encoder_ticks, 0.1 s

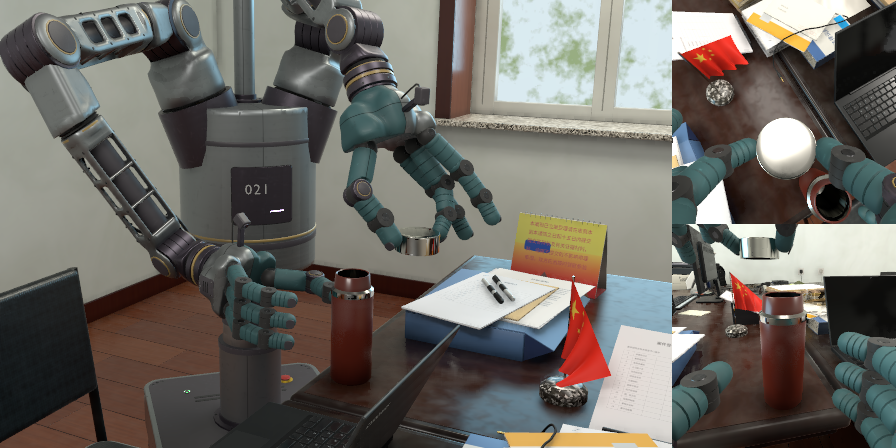R joints 35 78 13 107 121 66 -119, 772 -57 863, 83 55 -9, 55 -83 0, 119, tips 0 -75 232, 37 72 234, 0 72 234, -37 72 234. L joints -51 71 -61 93 57 22 77, 890 77 1021, 51 13 -85, 25 -97 0, 62, tips 0 49 232, 37 -125 232, 0 -41 235, -37 -125 232. Torso joints 177. Camera 2007 -422 1319, -92 30 -23, 31 95 1
2449,2940,2191,3264,3428,2800,698,119,0,-75,232,37,72,234,0,72,234,-37,72,234,1470,2852,1349,3105,2699,2293,2920,62,0,49,232,37,-125,232,0,-41,235,-37,-125,232,177

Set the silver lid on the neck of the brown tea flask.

2445,2944,2193,3255,3431,2796,701,116,0,-73,232,37,69,234,0,69,234,-37,69,234,1457,2873,1332,3103,2702,2300,2956,48,0,42,230,37,-124,232,0,-30,232,-37,-124,232,177
